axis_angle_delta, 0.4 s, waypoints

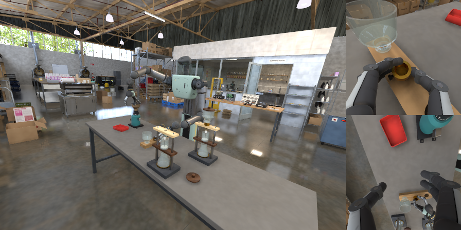R 654 -240 332, -1 1 -100, -99 11 1, 76, tips 0 -47 145, 23 46 146, 0 46 147, -23 101 131. L 594 106 51, 60 -54 -59, -67 -75 0, 35, tips 0 23 143, 23 -10 141, 0 -30 147, -23 -91 139. Base. Camera 1483 1075 640, -73 -63 -25, -67 74 7

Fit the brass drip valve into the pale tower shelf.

right position: 0.0 0.0 0.0; rotation: -0.99 0.05 0.13 0.1; gripper: 7.7; thumb: 0.0 0.0 0.0; index: 0.0 0.0 0.0; middle: 0.0 0.0 0.0; ring: 0.0 0.2 -0.2
left position: 0.1 0.1 0.5; gripper: 2.0; thumb: 0.0 -1.2 -0.3; index: 0.0 -0.3 0.2; middle: 0.0 1.9 -0.5; ring: 0.0 0.1 0.0
base: 0.0 0.0 0.0
